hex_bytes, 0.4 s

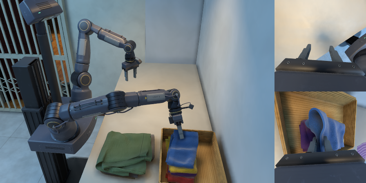R 225 847 925, 21 83 -52, -9 -51 -85, 22. L -55 741 1402, 0 100 0, -78 0 -63, 60. Base. Camera 973, -1 52 85, 100 1 0

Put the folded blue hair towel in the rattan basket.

80B7327CB60681577DE31800800800800800800748800800800
